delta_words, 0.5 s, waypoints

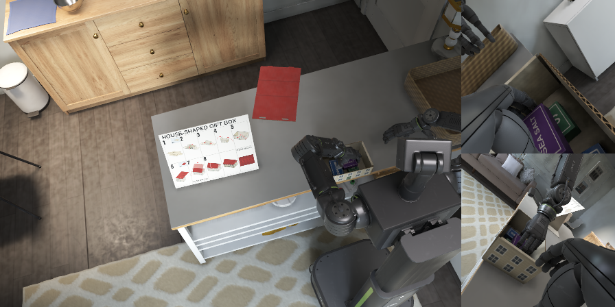R 550 1635 970, -21 98 0, -98 -21 -3, 63, tips 12 2 104, 18 77 105, 3 77 105, -11 77 103, -24 78 91. L 360 1734 924, 1 100 0, -97 1 -24, 65, tips 13 -1 104, 17 -78 105, 3 -79 105, -11 -79 102, -23 -75 92. Base. Camera 2518, -10 86 50, 99 12 0

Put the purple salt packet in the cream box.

R right 0 open 1t500501500i500500500m500500500r500500500l500500500 L down 3 tipaway 0 open 5t500503500i500497500m500497500r500497500l500497499 B500500500
